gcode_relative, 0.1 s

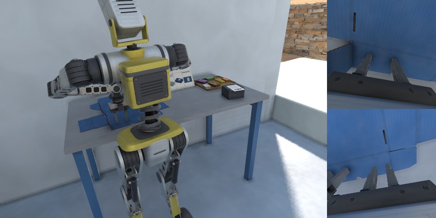R 301 -108 60, 0 0 -100, -3 -100 0, 23. L 304 41 22, -1 0 -100, -2 -100 0, 50. Base. Camera -783 276 575, 82 -39 -42, -46 -88 -8

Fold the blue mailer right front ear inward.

T1 G91 G1 X-0.9 Y-20.2 Z1.9 A0.0 B0.0 C0.0 S11.7
T2 G91 G1 X0.0 Y-0.5 Z-5.5
